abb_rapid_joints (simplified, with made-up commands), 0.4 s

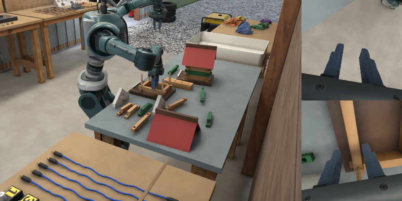R joints 88 54 -101 132 -100 81 106, 322 -176 76, 0 1 -100, 45 89 1, 35. L joints 120 77 -95 113 -75 109 -35, 364 371 281, 0 2 -100, -95 -30 0, 28. Torso joints 430. Base. Camera 200 -1610 736, 6 88 -47, 100 -5 4
T_ROB_R: MoveAbsJ [87.7,53.6,-101.2,132.4,-99.6,80.5,106.2], v10, fine, tool0;
T_ROB_R: g_MoveTo 34.7;
T_ROB_L: MoveAbsJ [119.6,76.7,-95.4,112.5,-75.0,109.4,-34.6], v10, fine, tool0;
T_ROB_L: g_MoveTo 27.9;
Set_torso [429.6];
Set_base [0.0,0.0,0.0];

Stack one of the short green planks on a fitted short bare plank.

T_ROB_R: MoveAbsJ [89.0,72.7,-99.1,136.9,-92.7,79.2,53.1], v200, fine, tool0;
Set_base [-0.1,0.0,0.0];
